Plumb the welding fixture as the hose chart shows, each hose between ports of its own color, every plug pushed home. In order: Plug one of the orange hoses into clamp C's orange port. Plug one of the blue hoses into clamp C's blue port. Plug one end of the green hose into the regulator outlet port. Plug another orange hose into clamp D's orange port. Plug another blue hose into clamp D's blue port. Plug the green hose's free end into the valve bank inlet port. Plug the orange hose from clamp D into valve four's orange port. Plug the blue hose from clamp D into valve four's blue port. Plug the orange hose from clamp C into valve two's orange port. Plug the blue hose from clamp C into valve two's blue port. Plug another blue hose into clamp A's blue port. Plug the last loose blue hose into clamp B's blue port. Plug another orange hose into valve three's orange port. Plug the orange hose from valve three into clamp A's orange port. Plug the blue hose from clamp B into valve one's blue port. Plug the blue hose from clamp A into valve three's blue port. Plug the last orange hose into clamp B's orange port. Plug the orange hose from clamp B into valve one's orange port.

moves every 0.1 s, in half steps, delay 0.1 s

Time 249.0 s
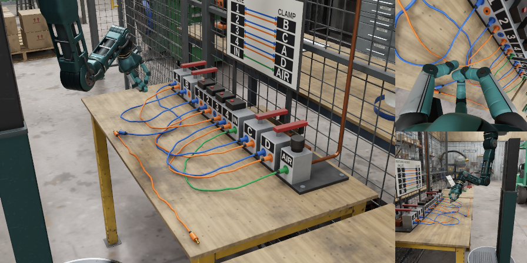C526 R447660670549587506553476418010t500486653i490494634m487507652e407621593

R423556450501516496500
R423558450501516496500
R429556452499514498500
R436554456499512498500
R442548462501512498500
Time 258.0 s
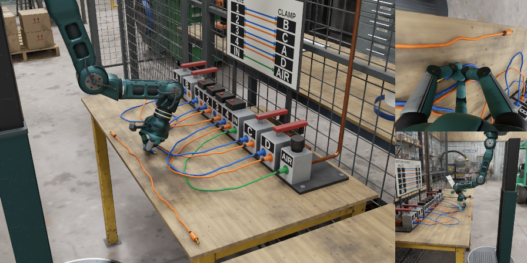C526 R454694613460584537513465593003t500493651i490494633m490506651e419620587

R500500500500500500500
hold
Rt500497500i500500501m498501500
Rt500491500m496502500
Rt500489500m496502500
Rt500490499
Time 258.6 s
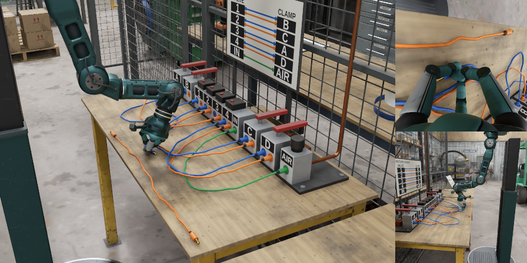C526 R454694613460584537513465593006t500490651i490494633m489507651e419620587

Rt500496499m501500500
Rt500505499
Rt500515499m502499500
Rt500514500
Rt500513500
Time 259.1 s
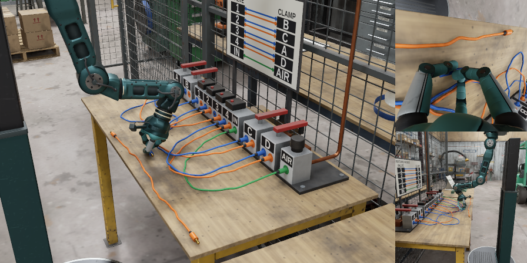C526 R454694612460584537513465593009t500487650i490494634m487507651e419620587

Rt500505500
Rt500497500m501500500
Rt500494500m501500501
hold
Rt500492501
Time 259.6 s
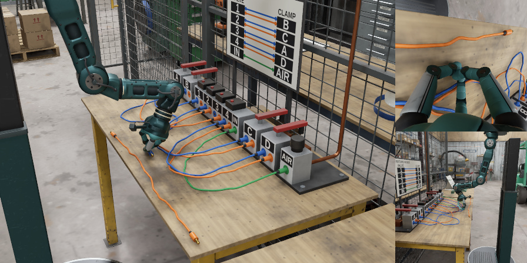C526 R454694613460584537513465593006t500491652i490494634m488507652e419620587

Rt500491501
R500500500500502500500t500490501
R500496500500508500500t500494501
R498494499502514501500t500498501
R498498499502524499500t500505500
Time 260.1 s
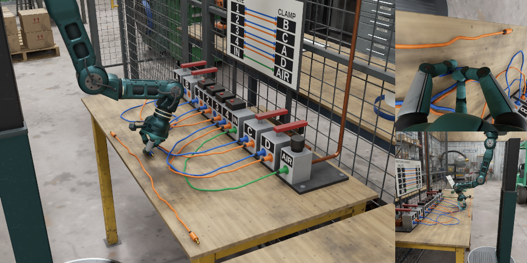C526 R454693613461584538515465593013t500481652i490494634m488507652e419620587

R498502499502532499500t500508500
R499506498501536498500t500505500
R499506498501536498500
R498506499501538498500
R498504501501538498500t500499500
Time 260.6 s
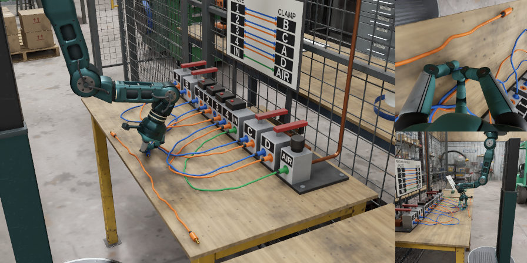C526 R454694612475584548540464584008t500487653i490494634m488507653e414621584

R498504501500540500500t500498500
R498502501500540500500t500496500
R498500501500538500500t500495500
R498498501500538500500t500495501
R501496502499538502500
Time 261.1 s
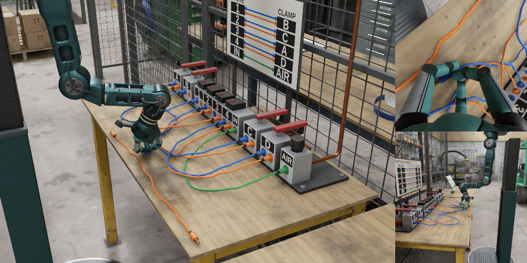C526 R454694613494584554567463564009t500486651i490494634m489506652e406621582

R501494502499538502500t500500502
R503492505498538501500t500503501
R502492507498540501500t500503500
R504490507499540502500
R503490505499538502500
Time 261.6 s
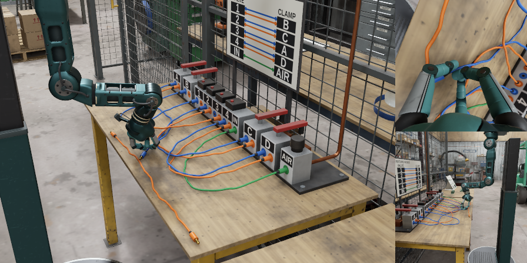C526 R455692614513585551586465536009t500486653i490494634m488507652e399622581

R505490506499538502500
R504490507499538502500
R506488508499538502500
R504488507501538502500
R506486508501538502500
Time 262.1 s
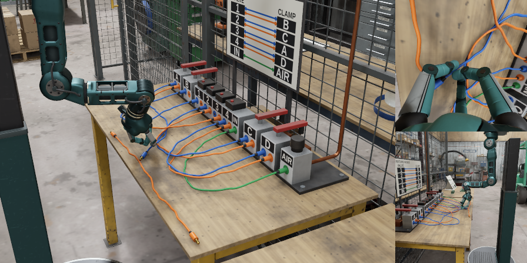C526 R456689615528586543594467504009t500486653i490494634m488507653e393621580

R506486508499538502500
R506488508499538502500
R504488507499538502500
R504488507499538502500
R506488508500538500500
